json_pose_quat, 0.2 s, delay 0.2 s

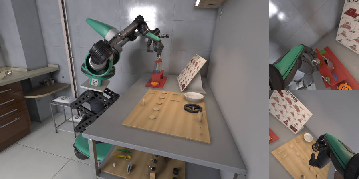R 471 -235 328, 6 0 -100, 100 1 6, 17, tips 17 24 106, 17 70 108, 6 43 74, -10 40 66, -21 39 59. L 538 171 260, 1 -1 -100, -31 -95 0, 28, tips 15 -25 124, 24 -68 125, 6 -68 125, -10 -40 66, -21 -39 60. Base. Camera 387 -1264 447, -5 94 -35, 100 5 0
{"right": {"position": [0.471, -0.235, 0.328], "rotation": [0.020, 0.703, 0.711, 0.019], "gripper": 0.017, "thumb": [0.017, 0.024, 0.106], "index": [0.017, 0.070, 0.108], "middle": [0.006, 0.043, 0.074], "ring": [-0.010, 0.040, 0.066], "little": [-0.021, 0.039, 0.059]}, "left": {"position": [0.538, 0.171, 0.260], "rotation": [0.003, 0.988, -0.157, 0.005], "gripper": 0.028, "thumb": [0.015, -0.025, 0.124], "index": [0.024, -0.068, 0.125], "middle": [0.006, -0.068, 0.125], "ring": [-0.010, -0.040, 0.066], "little": [-0.021, -0.039, 0.060]}, "base": [0.000, 0.000, 0.000]}

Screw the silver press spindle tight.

{"right": {"position": [0.471, -0.235, 0.327], "index": [0.017, 0.069, 0.108]}, "left": {"position": [0.538, 0.171, 0.261], "rotation": [-0.002, 0.998, 0.060, 0.003], "gripper": 0.006, "thumb": [0.017, -0.045, 0.119], "index": [0.022, -0.059, 0.123], "middle": [0.005, -0.060, 0.122], "ring": [-0.010, -0.040, 0.063], "little": [-0.020, -0.039, 0.057]}}
